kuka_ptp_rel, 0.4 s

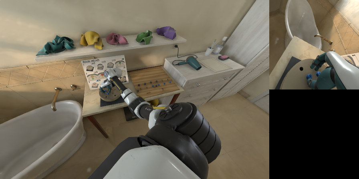R joints 34 16 74 43 -83 -47, 579 -271 950, 2 3 -100, 70 72 3, 30, tips 15 25 124, 24 68 125, 5 71 125, -10 42 60, -21 39 54. Torso joints 458. Base. Head -47 48. Camera 46 -62 1558, 46 -49 -75, -73 -68 0

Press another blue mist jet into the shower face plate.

PTP_REL {A1 -0.09, A2 -0.25, A3 -1.98, A4 2.15, A5 3.43, A6 -1.83}
GRIP(28.2)
SET_index({index_x 0.0, index_y -1.8, index_z 0.1})
SET_middle({middle_x 0.2, middle_y -1.7, middle_z 0.1})
SET_ring({ring_x 0.1, ring_y -1.7, ring_z 4.8})
SET_little({little_x -0.3, little_y -0.2, little_z 1.3})
